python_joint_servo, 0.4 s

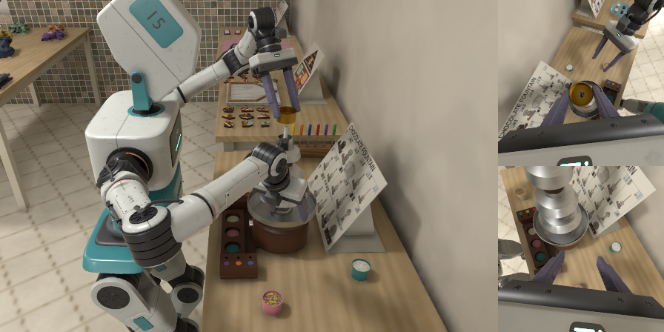R joints 121 65 -108 115 -68 65 -12, 456 -190 252, 25 43 -86, 87 -50 0, 80. L joints 112 22 -61 86 -77 98 14, 460 8 452, 26 -42 -87, -85 -52 -1, 57. Torso joints 331. Base. Camera 336 -1056 910, 1 86 -51, 100 -2 0
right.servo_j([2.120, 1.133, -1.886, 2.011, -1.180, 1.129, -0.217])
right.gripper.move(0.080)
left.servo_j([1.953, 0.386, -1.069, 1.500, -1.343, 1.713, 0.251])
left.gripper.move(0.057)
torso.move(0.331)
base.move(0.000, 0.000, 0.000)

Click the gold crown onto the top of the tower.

right.servo_j([2.119, 1.134, -1.885, 2.012, -1.181, 1.129, -0.217])
left.servo_j([1.951, 0.365, -1.073, 1.495, -1.352, 1.698, 0.258])
left.gripper.move(0.047)
